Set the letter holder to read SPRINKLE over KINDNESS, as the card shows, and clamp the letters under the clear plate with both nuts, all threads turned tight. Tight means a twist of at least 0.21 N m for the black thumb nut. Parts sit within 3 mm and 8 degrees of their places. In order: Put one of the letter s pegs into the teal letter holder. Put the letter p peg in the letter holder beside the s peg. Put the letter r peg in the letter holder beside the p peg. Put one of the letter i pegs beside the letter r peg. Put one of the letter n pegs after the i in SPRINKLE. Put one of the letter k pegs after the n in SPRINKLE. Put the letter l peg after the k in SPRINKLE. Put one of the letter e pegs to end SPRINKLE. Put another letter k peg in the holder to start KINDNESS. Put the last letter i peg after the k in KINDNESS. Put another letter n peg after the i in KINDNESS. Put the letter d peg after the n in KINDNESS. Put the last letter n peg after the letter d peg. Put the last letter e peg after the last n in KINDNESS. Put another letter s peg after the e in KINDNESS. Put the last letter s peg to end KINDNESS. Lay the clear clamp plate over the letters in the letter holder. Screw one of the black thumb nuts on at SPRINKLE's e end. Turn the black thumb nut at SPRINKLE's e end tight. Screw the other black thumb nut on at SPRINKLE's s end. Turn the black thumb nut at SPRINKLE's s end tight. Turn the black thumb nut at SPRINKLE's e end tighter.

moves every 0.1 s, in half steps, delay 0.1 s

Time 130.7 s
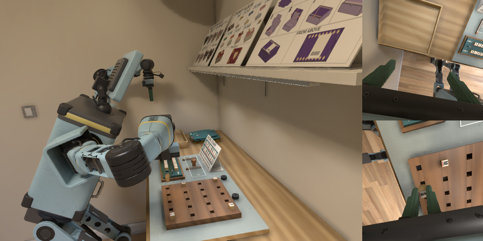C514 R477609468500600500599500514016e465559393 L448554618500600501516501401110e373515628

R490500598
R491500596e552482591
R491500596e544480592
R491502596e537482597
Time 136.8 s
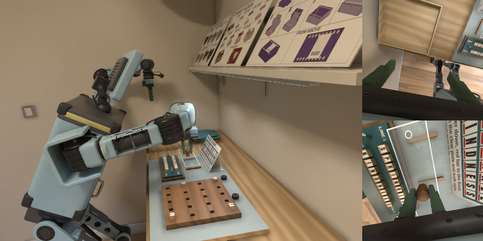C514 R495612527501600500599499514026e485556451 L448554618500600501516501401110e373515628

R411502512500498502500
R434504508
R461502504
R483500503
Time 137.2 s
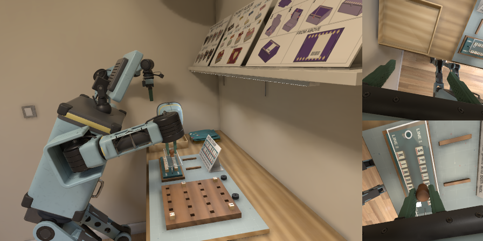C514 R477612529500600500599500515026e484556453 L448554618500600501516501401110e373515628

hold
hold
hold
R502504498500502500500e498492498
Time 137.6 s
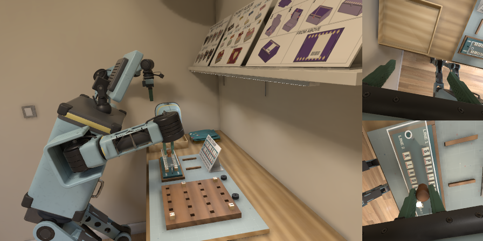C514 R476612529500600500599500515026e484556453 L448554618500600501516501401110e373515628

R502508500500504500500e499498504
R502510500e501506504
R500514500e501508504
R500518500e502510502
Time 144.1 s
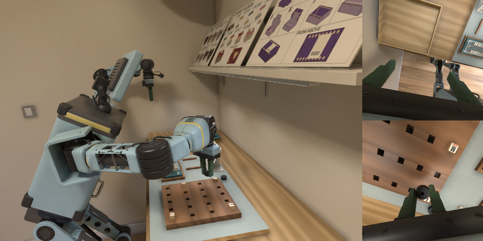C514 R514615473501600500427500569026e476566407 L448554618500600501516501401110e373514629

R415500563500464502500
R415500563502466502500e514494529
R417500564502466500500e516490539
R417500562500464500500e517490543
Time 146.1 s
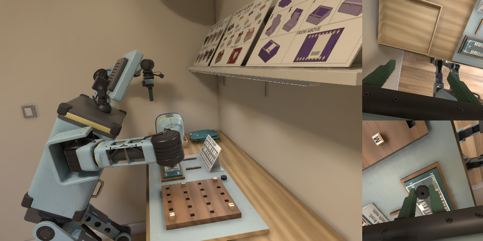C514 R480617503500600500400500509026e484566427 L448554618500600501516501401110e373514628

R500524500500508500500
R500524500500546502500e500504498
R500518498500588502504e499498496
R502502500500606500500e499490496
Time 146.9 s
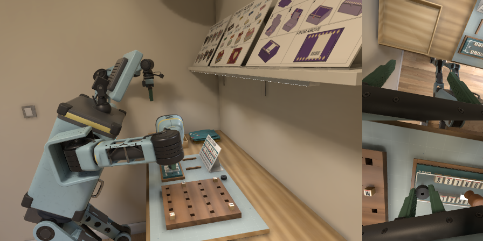C514 R480620503500600500460500592025e484565427 L448554618500600501516501401110e373514629

R500504500500608502500
R500504500500608502500e500492502
R500504500500610502500
R500504500498610502500
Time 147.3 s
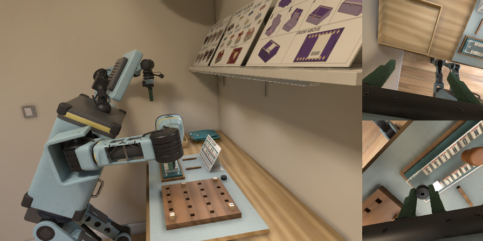C514 R480620503500600500550500586025e483563426 L448554618500600501516501401110e374515628

R500504500500610502500e500488502
R500504502500608500500
R500504502500608500500
R500504502500610500500e498488500
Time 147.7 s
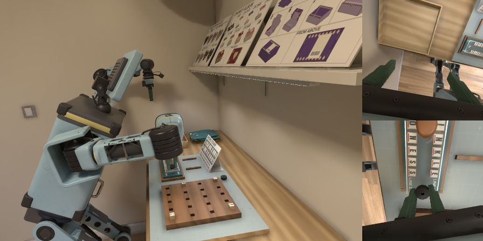C514 R480620503500600500595500531025e483561426 L448554618500600501516501401110e373514628

R500504502500610500500
R500504502500610500500
R502504502502608500500e498492500
R502504502502608500500
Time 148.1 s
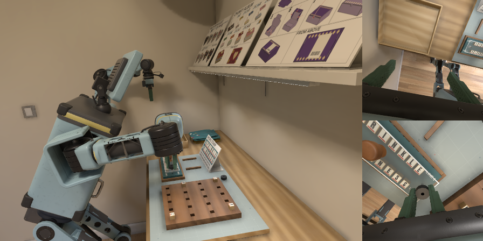C514 R480620503500600499581500442025e483558427 L448554618500600501516501401110e373514628

R502504502500610500500e497486504
R502504502500610500500
R502504500500610498500
R502504500500610498500e496484499
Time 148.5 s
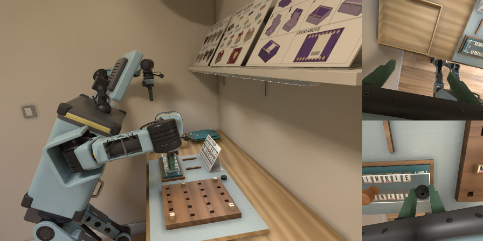C514 R480620503499600500522500402025e482556427 L448554618500600501516501401110e373515628

R504504501500608498500
R504504501500608500500
R504504501500610500500e495482503
R504504501498610498500
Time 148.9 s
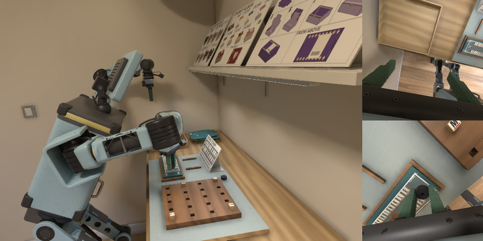C514 R480620503499600501442500418025e482553427 L448554618500600501516501401110e373515628

R502504498498602498500
R502504498498564500500
hold
hold
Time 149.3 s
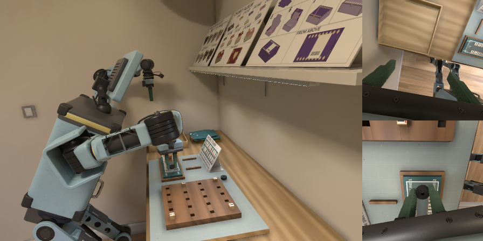C514 R480620503499600500406499465025e481550428 L448554618500600501516501401110e373515628

R502504498500500498500
hold
hold
R502504498498498500511
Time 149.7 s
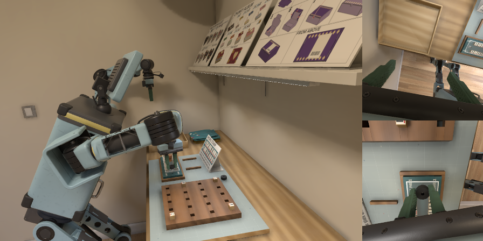C514 R480620503500600501406500465025e481550428 L448554618500600501516501401110e373515628

hold
hold
R500500500
hold
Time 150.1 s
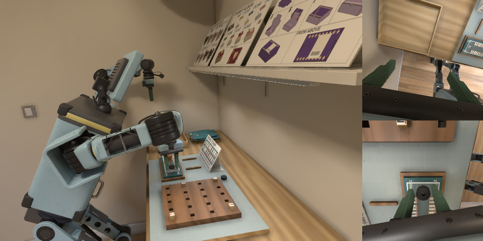C514 R480621503500600500406500465036e481550428 L448554618500600501516501401110e373515628

hold
hold
R500496500
R500494500500492500500
R500496498500454500500
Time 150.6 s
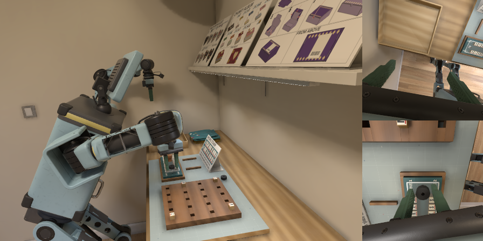C514 R480620503500600500407500462036e481550428 L448554618500600501516501401110e373515628

R500500498500414500500e503510496
R500500500502396500500
R500500502502392500500
R500502500500392500500e504516501
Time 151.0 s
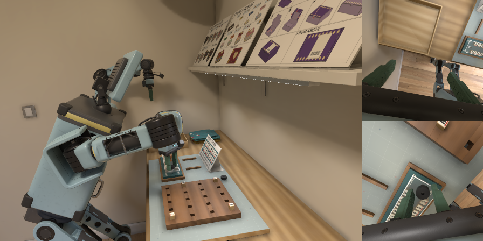C514 R480620503500600500456500410036e482553427 L448554618500600501516501401110e373515628

R500500500500392500500
R500500500500392500500e502510498
R500500500500392500500
R500500500500390500500
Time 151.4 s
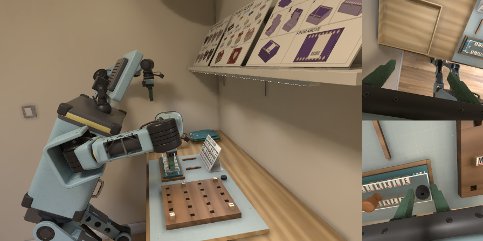C514 R480620503500600500536500407036e482556427 L448554618500600501516501401110e373515628

R500500500500392500500e503512496
R500500500500392500500
R500500500500392500500
R500500500500392500500e502510500
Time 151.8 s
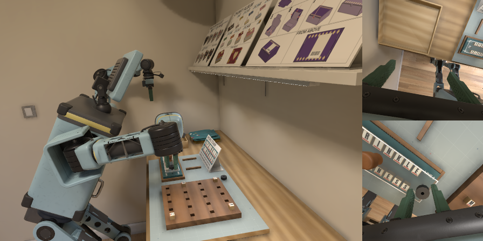C514 R480620503500600500593500464036e483559427 L448554618500600501516501401110e373514628

R500500500500392500500
R500500500500390500500
R500500500500390500500e504510501
R500500500502392500500
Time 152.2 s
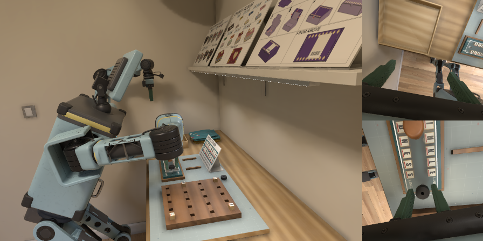C514 R480620503500600500589500545036e483562427 L448554618500600501516501401110e373514629

R500500500502392500500e500506498
R500500500500392500500
R500500502500392500500
R500500502500392500500e502510500
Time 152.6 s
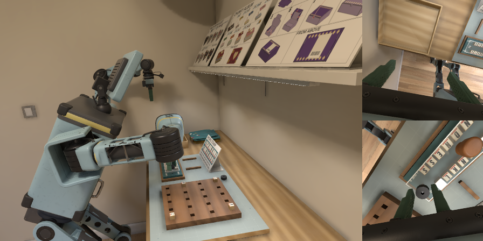C514 R480620503500600500528500596036e484564427 L448554618500600501516501401110e373515628

R500500500500392500500
R500500500502392500500e500506498
R500502500502392500500
R500500500500390498500
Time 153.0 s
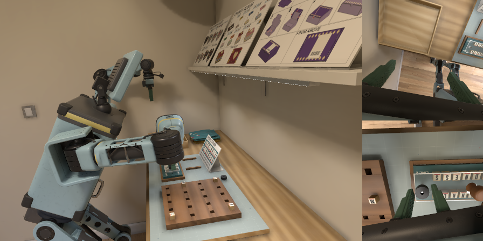C514 R480620503500600500449500586036e484566426 L448554618500600501516501401110e373515628

R500500500500390500500e500504498
R500500500500392500500
R500500500502400500500
R498502500500438500500
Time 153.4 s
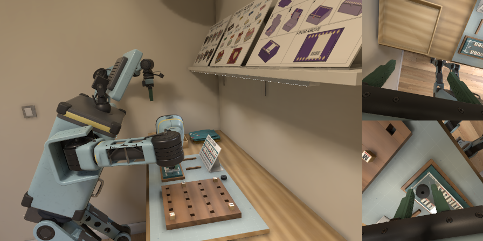C514 R480620503500600500402500522036e484568427 L448554618500600501516501401110e373514629

R500500500500478500500
hold
R500500500500502500484
hold
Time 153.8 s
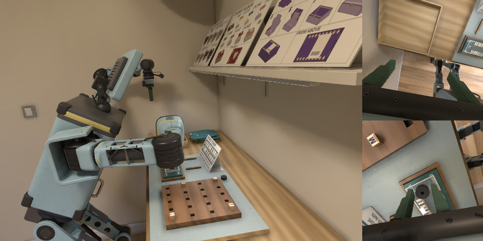C514 R480620503500600500401500512029e484568427 L448554618500600501516501401110e373514629

R500500498500500500500
hold
hold
R500502500500500500492
R500504500500508500500
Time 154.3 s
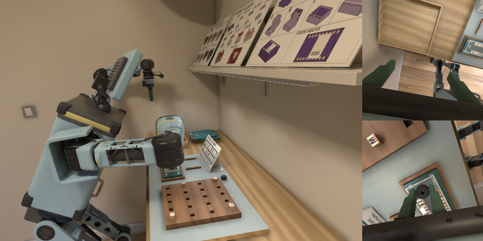C514 R480620503500600500401500512027e484568427 L448554618500600501516501401110e373514629

R500504500500546500500e500494500
R500504498500588500500
R500504498500606500500
R500504500498610500500e500492500
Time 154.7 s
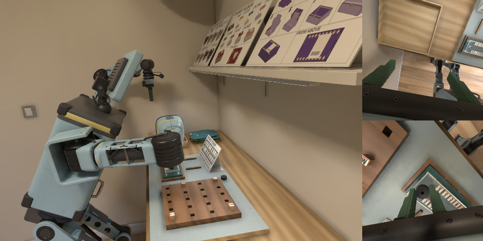C514 R480620503500600500422500562027e484567426 L448554618500600501516501401110e373515628

R500504500498610500500
R500506500500610500500e498490498
R500504500500610500500
R498504500498610502500
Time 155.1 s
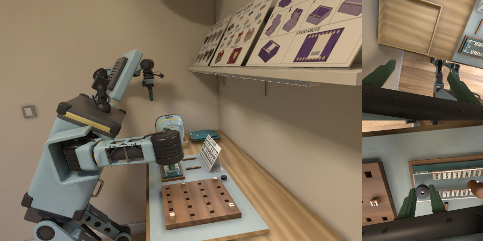C514 R480620503500600500493500600027e484565426 L448554618500600501516501401110e373514629

R498504500500610502500e500492502
R498506500500610500500
R500506502498610500500
R500506502500610502500e499490504
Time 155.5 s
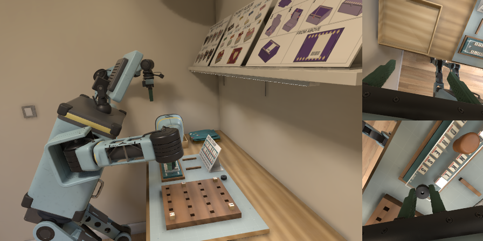C514 R480620503501600500569500572027e483563426 L448554618500600501516501401110e373515628

R500506502500610502500
R500506502500610502500
R500506502500610502500e498490502
R500506502500610502500
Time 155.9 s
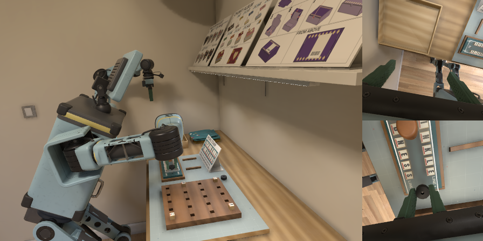C514 R480620503500600500600500497027e483560426 L448554618500600501516501401110e373514628

R500506502500610500500
R502506502500610502500e499492506
R502506502500610502500
R502506502500610500500
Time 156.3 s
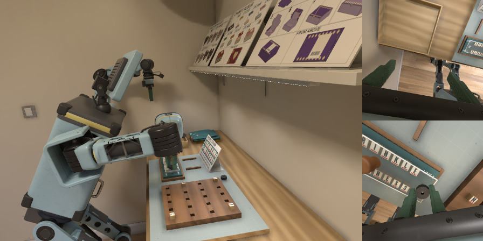C514 R480620503500600500565500424027e483558427 L448554618500600501516501401110e373514629

R502506500500610500500e497488504
R502506500500610500500
R502506500500610500500e497488504
R502506500498610500500
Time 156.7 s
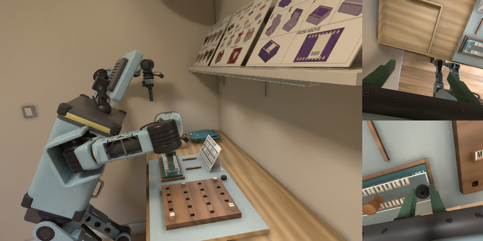C514 R480620503500600500487500401027e482555427 L448554618500600501516501401110e373515628

R502506500498610500500e497484504
R502506498500602500500
R502506498500564500500
hold
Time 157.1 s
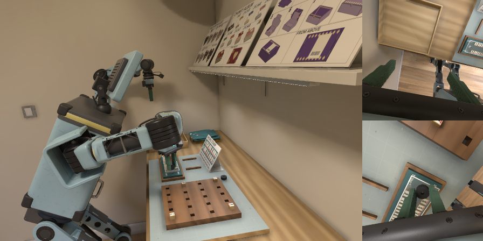C514 R480620503500600501428501431027e481553427 L448554618500600501516501401110e373515628

hold
hold
R502506498498546500500
R502506498498586500500e497484506
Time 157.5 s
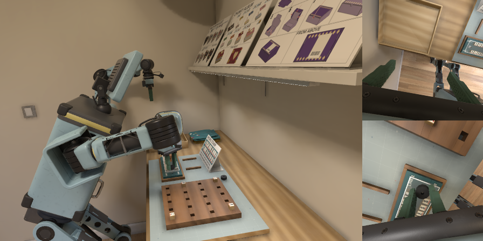C514 R480620503500600500418501443027e481552428 L448554618500600501516501401110e373515628

R502506498498562500500
R502506498498522502500
hold
R502506498500500500500
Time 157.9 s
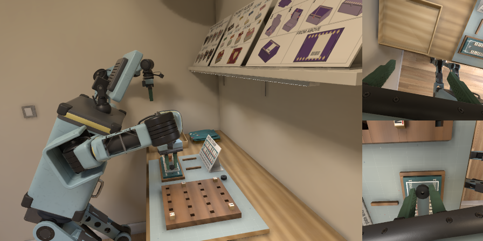C514 R480620503500600500405500468027e481550428 L448554618500600501516501401110e373515628

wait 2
R502506498500500500510
R502506498500500500507
hold
R500500500
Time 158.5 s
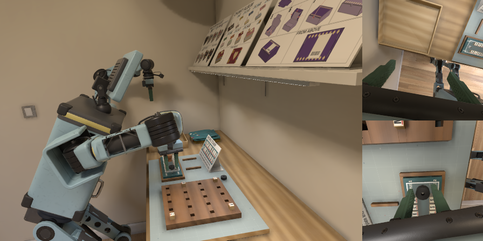C514 R480621503500600500405500468037e481551428 L448554618500600501516501401110e373515628

R498498500500492500500
R498498500500454500500
R500500500500412500500
R500500500500394500500e504516501
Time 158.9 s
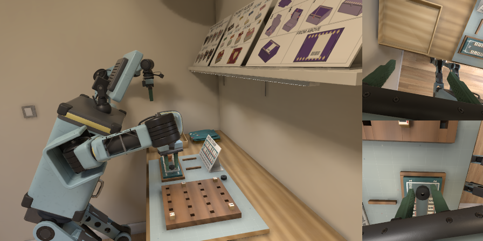C514 R480621503500600500416500446034e482553427 L448554618500600501516501401110e373515628

R502500500500392500500
R500500502500390500500e503510496
R500500500500390500500
R500498500500392500500
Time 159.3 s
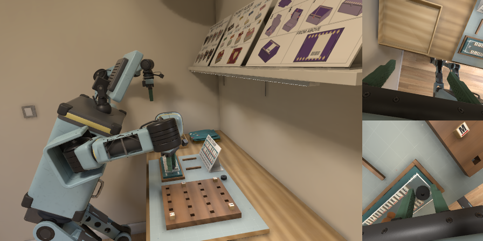C514 R480621503500600500483500401034e482556427 L448554618500600501516501401110e373515628

R500500500500392500500e502510498
R500500500500390500500
R500500500500390500500
R500500500500392500500e502512498
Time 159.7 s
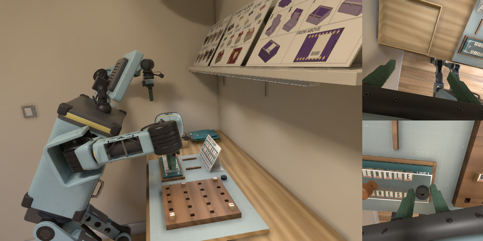C514 R480620503500600500562500421034e483559427 L448554618500600501516501401110e373515628

R500500500500392500500
R500500500500390500500
R500500500500390502500e504512501
R500500500500392500500
